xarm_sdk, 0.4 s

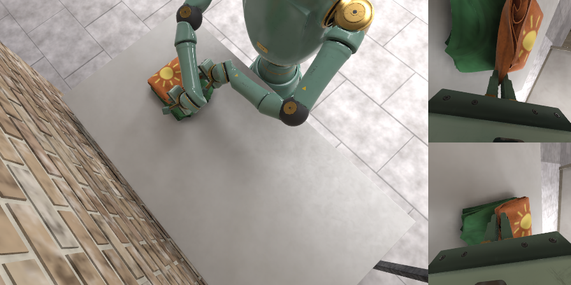R 558 -100 907, 15 -63 -77, 2 -77 63, 7. L 394 -107 904, 11 -65 -76, 2 -76 65, 7. Base. Camera 729 443 1979, -15 -26 -95, -74 67 -6
right.set_servo_cartesian([558.4, -100.0, 907.2, 140.4, -5.9, 6.3])
right.set_gripper_position(56)
left.set_servo_cartesian([394.0, -106.6, 904.2, 139.3, -4.2, 4.9])
left.set_gripper_position(56)
base.move(0.0, 0.0, 0.0)

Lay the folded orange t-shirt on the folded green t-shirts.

right.set_servo_cartesian([558.5, -97.4, 901.2, 140.2, -6.1, 6.6])
right.set_gripper_position(54)
left.set_servo_cartesian([393.6, -104.5, 898.7, 139.3, -4.2, 4.9])
left.set_gripper_position(53)
base.move(0.0, -0.2, 0.0)
